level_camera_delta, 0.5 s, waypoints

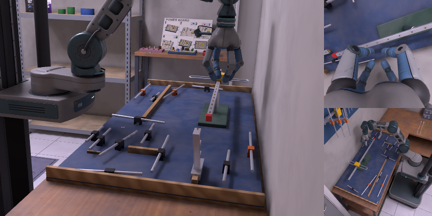R 207 246 1180, 1 100 0, 96 -1 27, 33, tips 0 -26 157, 26 0 156, 0 26 156, -26 0 156. Base. Camera 445, 1 29 96, 100 -3 0

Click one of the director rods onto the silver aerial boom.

R494525333501563501504t500498501i502500501m500502501r498500501
